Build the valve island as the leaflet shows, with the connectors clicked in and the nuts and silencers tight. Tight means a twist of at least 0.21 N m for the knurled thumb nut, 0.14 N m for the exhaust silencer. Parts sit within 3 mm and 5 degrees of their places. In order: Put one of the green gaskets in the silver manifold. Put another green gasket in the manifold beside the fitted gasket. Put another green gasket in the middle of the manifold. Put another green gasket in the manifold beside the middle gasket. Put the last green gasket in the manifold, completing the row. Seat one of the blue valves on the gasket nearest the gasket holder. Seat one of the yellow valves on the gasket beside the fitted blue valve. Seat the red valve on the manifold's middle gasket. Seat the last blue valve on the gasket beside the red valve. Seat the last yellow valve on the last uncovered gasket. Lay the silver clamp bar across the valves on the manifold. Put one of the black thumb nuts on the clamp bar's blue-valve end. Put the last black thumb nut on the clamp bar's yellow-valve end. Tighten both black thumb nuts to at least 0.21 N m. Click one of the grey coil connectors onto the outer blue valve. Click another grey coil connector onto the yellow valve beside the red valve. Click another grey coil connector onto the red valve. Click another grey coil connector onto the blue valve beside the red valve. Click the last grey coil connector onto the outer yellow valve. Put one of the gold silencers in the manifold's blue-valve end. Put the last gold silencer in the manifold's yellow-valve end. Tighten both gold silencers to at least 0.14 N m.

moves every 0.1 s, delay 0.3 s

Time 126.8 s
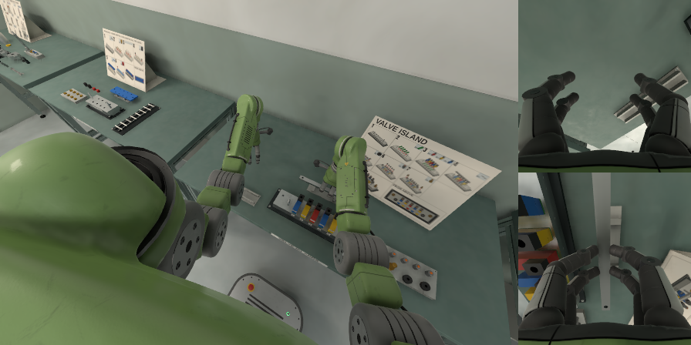C555 R570669352501600502552498585012t518485646i518514646m482514646r482486645e557616276 L491665397500600500516500401085t518550646i518449647m482450647r482550647e475618323

R475497456
R478498462
R484500472
R490501482
R496501491
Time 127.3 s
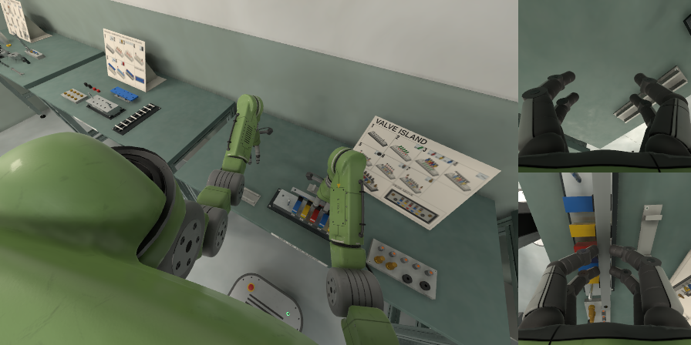C555 R557661331501600502552498585012t518485646i518514646m482514646r482486645e551623258 L491665398500600500516500401085t518550646i518449647m482450647r482550647e475618324

hold
hold
hold
R499498499500499500500
R499499500
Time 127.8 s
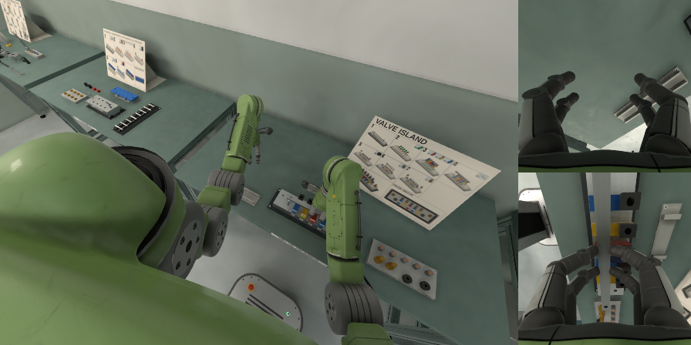C555 R554662325501600501552499585012t518485646i518514646m482514646r482486645e549625251 L491665398500600500516500401085t518550646i518449647m482450647r482550647e475618324

R499500500
R500502500i500476488r500522490
R500503499
R500504498
R500504498
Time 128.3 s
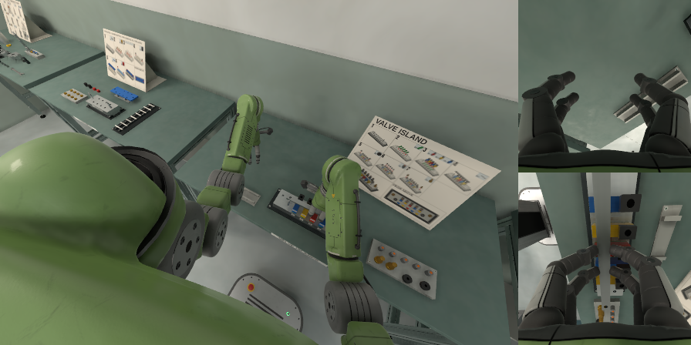C555 R553662325501600501551499586012t518485646i518514646m482514646r482486645e549625252 L491665398500600500516500401085t518550646i518449647m482450647r482550647e475618324

R500505498
hold
R500500499
hold
hold
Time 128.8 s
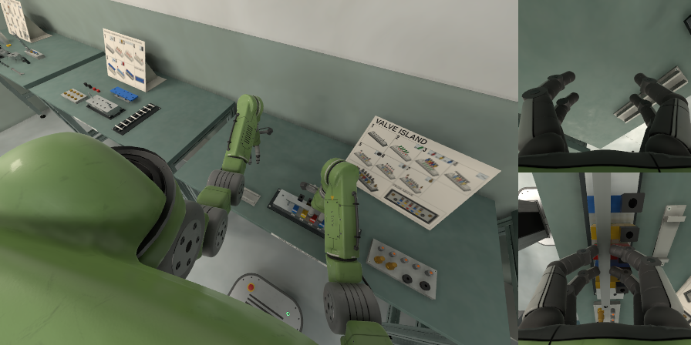C555 R553665325501600501551499586012t518485646i518514646m482514646r482485645e549626251 L491665398500600500516500401085t518550646i518449647m482450647r482550647e475618324

R500502498
R500505498
R501506498
R501505499m500478490
R502503499
R504500500
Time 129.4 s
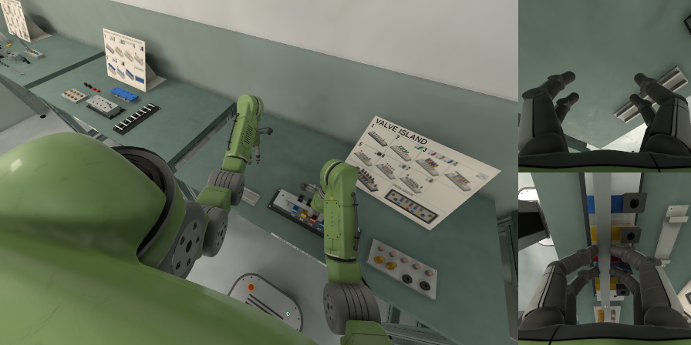C555 R553667325501600501551499586012t518486646i518514646m482514646r482485645e549627251 L491665398500600500516500401085t518550646i518449647m482450647r482550647e475618324

R503499499
R501499498
R498499497
R495499496
R496499497
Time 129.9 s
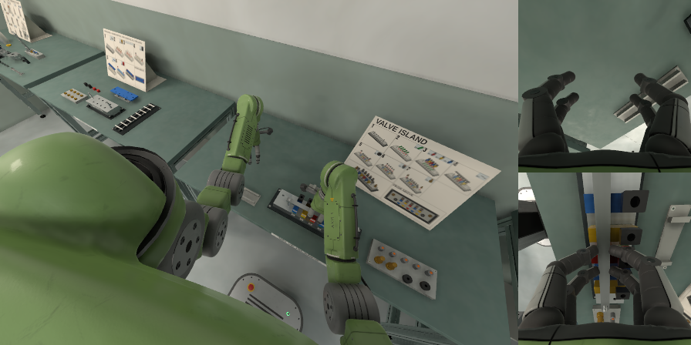C555 R554668326500600501551499586012t518485646i518513646m482513646r482485646e550628251 L491665398500600500516500401085t518550646i518449647m482450647r482550647e475618324

R498499498
R500499498
R501499498
hold
R501499499
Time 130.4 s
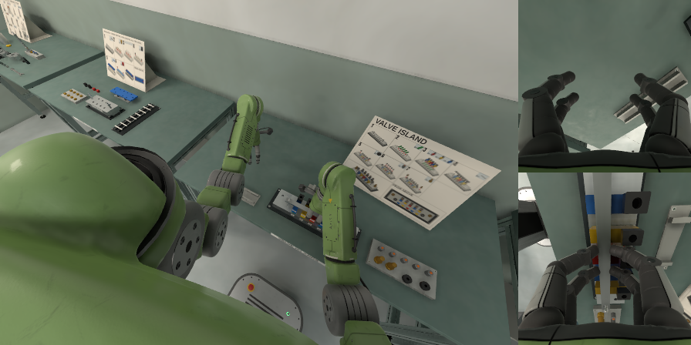C555 R553669325501600501551499586012t518486646i518514646m482514646r482486646e548628250 L491665397500600500516500401085t518550646i518449647m482450647r482550647e474618323

hold
hold
hold
hold
hold
